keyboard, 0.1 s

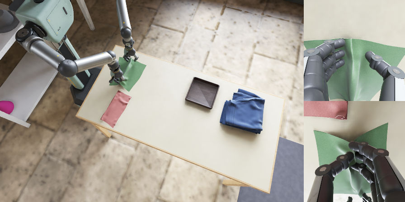R -305 1380 745, -1 100 0, -93 0 36, 0, tips 0 -10 144, 23 -1 144, 0 8 148, -23 -3 144. L -220 1404 954, -1 100 -1, 93 1 -36, 39, tips 0 31 145, 23 -26 146, 0 -26 147, -23 -26 146. Base. Camera 1443, -3 93 38, 100 3 0

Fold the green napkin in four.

L> f1 s1 x3 thumb 0 3 1 index 0 -4 0 middle 0 -3 0 ring 0 -4 0
